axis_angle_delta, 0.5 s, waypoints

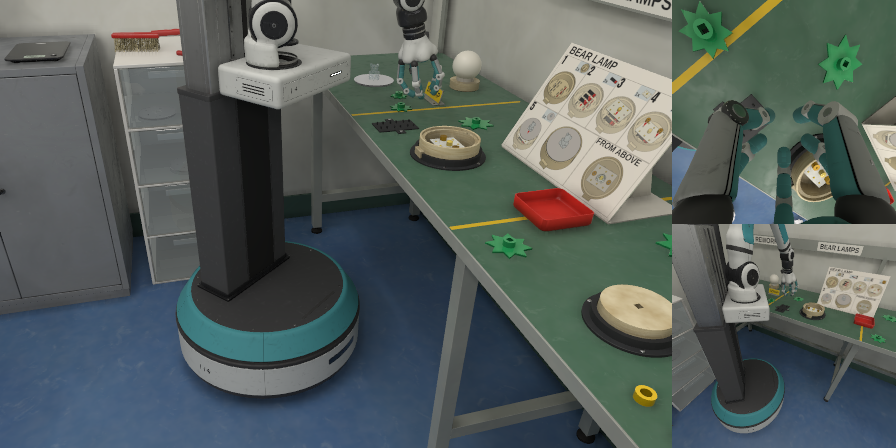R 361 282 909, 19 16 -97, 76 -65 4, 46, tips 0 -31 147, 30 -10 146, 18 25 147, -18 25 147, -29 -9 147. Base. Camera 1034 -1137 1387, -48 71 -51, 82 57 2

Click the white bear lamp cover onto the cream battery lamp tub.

position: -11.0 10.1 -0.1; rotation: -0.01 -0.08 1.00 31.3; gripper: 4.5; thumb: 0.0 0.0 0.0; index: 0.0 0.1 0.0; middle: 0.0 0.0 0.0; ring: 0.1 0.0 -0.1; little: -0.1 0.0 0.0
base: 0.0 0.0 0.0
